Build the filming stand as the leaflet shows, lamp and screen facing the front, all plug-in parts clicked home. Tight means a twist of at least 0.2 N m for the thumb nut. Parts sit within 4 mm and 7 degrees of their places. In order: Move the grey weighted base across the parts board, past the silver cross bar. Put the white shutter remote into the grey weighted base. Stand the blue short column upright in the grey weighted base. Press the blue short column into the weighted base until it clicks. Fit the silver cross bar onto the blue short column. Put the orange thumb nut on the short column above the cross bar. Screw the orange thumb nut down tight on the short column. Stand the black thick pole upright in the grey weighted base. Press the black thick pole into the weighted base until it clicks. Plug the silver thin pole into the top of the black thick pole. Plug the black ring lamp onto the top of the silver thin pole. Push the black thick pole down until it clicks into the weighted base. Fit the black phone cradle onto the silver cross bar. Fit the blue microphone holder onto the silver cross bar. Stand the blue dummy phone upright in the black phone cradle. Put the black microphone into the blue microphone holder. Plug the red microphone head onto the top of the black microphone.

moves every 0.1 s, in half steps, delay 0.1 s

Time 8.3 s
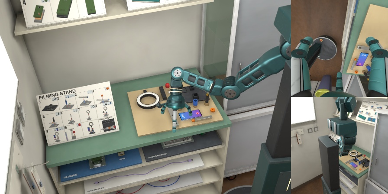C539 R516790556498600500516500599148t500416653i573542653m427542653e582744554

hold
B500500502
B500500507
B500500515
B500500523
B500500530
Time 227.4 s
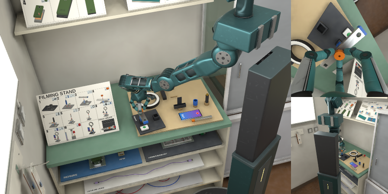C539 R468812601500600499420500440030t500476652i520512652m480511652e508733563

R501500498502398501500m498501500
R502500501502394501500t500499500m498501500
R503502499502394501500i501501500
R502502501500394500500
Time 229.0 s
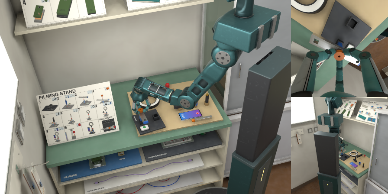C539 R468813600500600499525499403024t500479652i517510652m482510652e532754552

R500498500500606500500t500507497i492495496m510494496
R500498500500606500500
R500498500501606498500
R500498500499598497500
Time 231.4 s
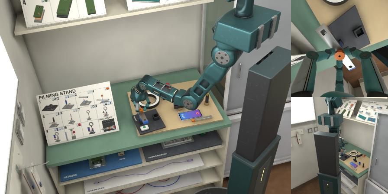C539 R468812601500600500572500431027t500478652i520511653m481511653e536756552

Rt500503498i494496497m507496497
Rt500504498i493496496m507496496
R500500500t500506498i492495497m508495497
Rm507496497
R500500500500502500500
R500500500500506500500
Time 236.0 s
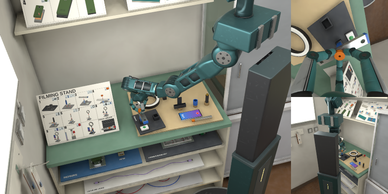C539 R468813601500600500429500430024t500479652i518510652m483510652e514741558

R501498498500558500500t500502499i497498499m503498499
R501498498500528500500t500499500i501500500m499500500
R501500498500506500500t500499500m499501500
R500500500498492499500t500499500i502501500m499501500
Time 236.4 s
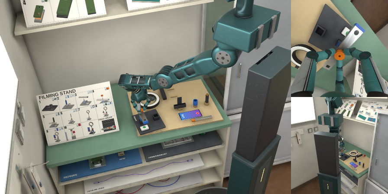C539 R468812601499600500409499458027t500478652i519511652m482510652e507730564

R498500499500460500500t500498500i502501500m498501500
R500500500500430500500
R504502497500408500500
R501500498500400500500i501501500m498501500
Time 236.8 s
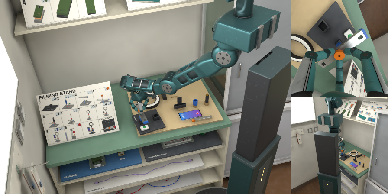C539 R468812601500600499428499431031t500476652i521512652m480512653e511737561

R501500498502394501500t500499500
R502500501501394503500i501501500m498501500
R502502501501394503500
R502500501502394501500t500499500
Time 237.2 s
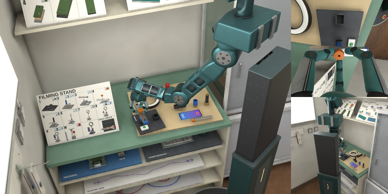C539 R468812600500600499494499400033t500475652i522513652m478513653e524749554

R502500501502394501500
R502500501500396500500m501500500
R500500500499418502500t500504500i496498500m505497500
R499500502501452503500
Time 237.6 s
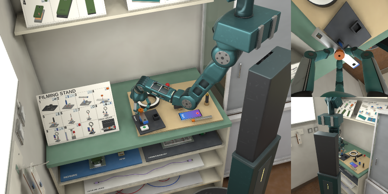C539 R468812600501600499562499422034t500474652i522513652m478513653e534755552

Rt500504500i496498500m505497500
R502502501500502500500i499500500m501499500
R502502501498534499500t500502499i495497498m505497498
R500502500498572499500t500505498i491495496m509495496
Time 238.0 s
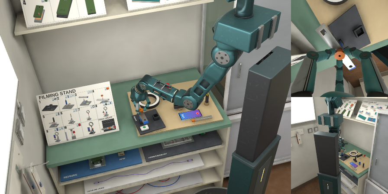C539 R468812601500600500570500428027t500479652i519511653m481511653e536756552

R500502500501598498500i493496497m508495496
R500500500501604498500t500505498
R500500500501606498500t500506498i493496497m509495496
R500500500500606500500t500507497i492495496m510494495
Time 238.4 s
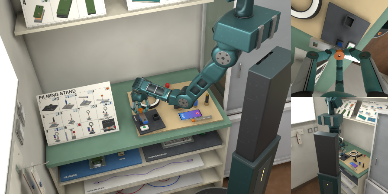C539 R468812600500600499511499401024t500479652i518510652m483510652e530753552

R500500500500606500500m510494495
R500500500499608497500
R500500500499600497500m510494495
R500498500501592498500
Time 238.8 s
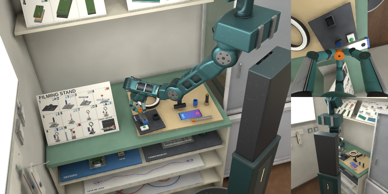C539 R468812600500600499440499420024t500479652i517510652m483510652e517744557

R500498500500580500500t500505498i494496497m507495496
R502498501498554499500t500502499i498499499m502498499
R503498499498528499500t500499500i501500500m499500500
Rt500499500i501501500m499501500
